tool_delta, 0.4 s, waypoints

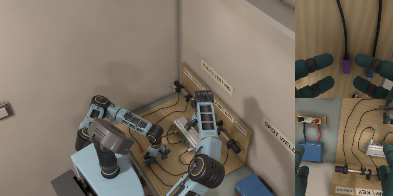R 142 1195 933, 0 100 0, -60 0 80, 112, tips 19 -66 131, 19 66 131, -19 66 131, -19 -66 131. L -60 1559 1070, 0 100 0, -83 0 -55, 25, tips 19 20 109, 19 -21 109, -19 -21 109, -19 21 109. Base. Camera 2398, -5 71 70, 100 7 0

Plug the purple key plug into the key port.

R500500500 L504505537500501498501t500500500i500500500m500500500r500500500 B500500500
